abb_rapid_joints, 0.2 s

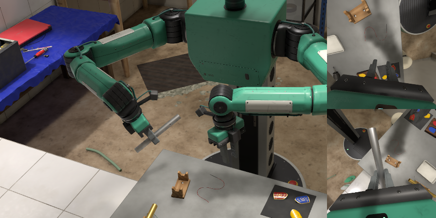R joints 90 34 -82 92 -66 91 -80, 571 -94 190, -29 31 -90, 66 75 5, 17. L joints 97 38 -92 111 -88 95 -42, 535 154 156, 3 11 -99, -91 42 2, 27. Torso joints 565. Camera 1620 599 1210, -69 -42 -59, -45 89 -11
T_ROB_R: MoveAbsJ [89.8,34.1,-81.5,91.7,-65.9,91.1,-79.9], vmax, fine, tool0;
T_ROB_R: g_MoveTo 17.1;
T_ROB_L: MoveAbsJ [96.7,37.8,-92.1,110.9,-88.0,95.4,-42.3], vmax, fine, tool0;
T_ROB_L: g_MoveTo 27.2;
Set_torso [565.3];

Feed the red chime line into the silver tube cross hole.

T_ROB_R: MoveAbsJ [88.6,37.4,-79.1,90.4,-58.7,91.1,-74.1], vmax, fine, tool0;
T_ROB_R: g_MoveTo 0.0;
T_ROB_L: MoveAbsJ [92.9,33.8,-94.1,112.5,-92.0,92.6,-31.5], vmax, fine, tool0;
